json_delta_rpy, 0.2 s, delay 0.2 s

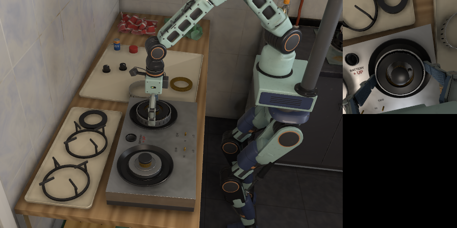R 488 256 896, 1 1 -100, 10 -100 -1, 137. Base. Camera 302 1352 1785, 8 -78 -62, -99 -14 5

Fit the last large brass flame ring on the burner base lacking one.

{"arm": {"position": {"x": 0.1, "y": 0.1, "z": 10.1}}}
